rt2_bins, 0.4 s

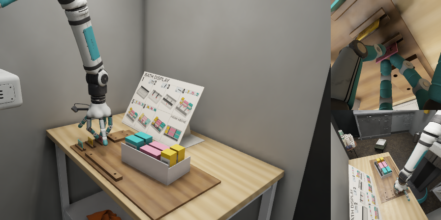R 532 119 47, 1 0 -100, 99 -11 1, 12, tips 0 -14 146, 112 -37 129, 9 11 147, -8 12 147, -111 -36 131. Base. Camera -63 -767 518, 72 62 -32, 67 -74 4

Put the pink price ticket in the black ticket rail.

0 128 128 126 128 128 128 235 128 128 128 128 128 128 128 128 128 128 128 128 128 128 128 128 128 128
